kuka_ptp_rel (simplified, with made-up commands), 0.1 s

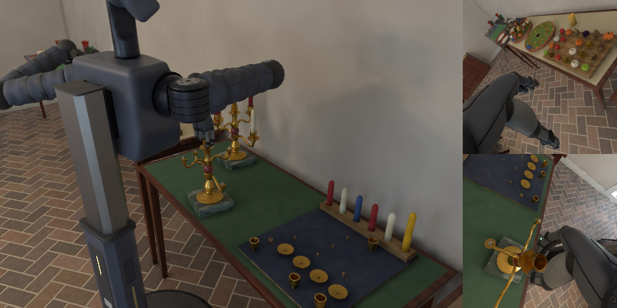R joints 91 7 -103 109 102 -94 -139, 345 1 291, 13 22 -97, -49 -83 -26, 33, tips 16 23 124, 24 71 125, 6 71 126, -10 40 66, -22 39 59. L joints 104 141 -83 133 68 -81 42, 200 579 423, 0 0 -100, -62 -78 0, 96, tips 15 12 123, 21 -106 124, 4 -106 125, -13 -107 122, -28 -104 102. Torso joints 813. Camera -570 -929 889, 67 59 -45, 65 -76 -3

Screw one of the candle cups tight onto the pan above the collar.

R: GRIP(28.2)
R: SET_thumb({thumb_x -0.9, thumb_y 4.0, thumb_z 0.0})
R: SET_index({index_x 0.0, index_y -3.9, index_z 0.0})
R: SET_middle({middle_x 0.0, middle_y -6.1, middle_z -0.5})
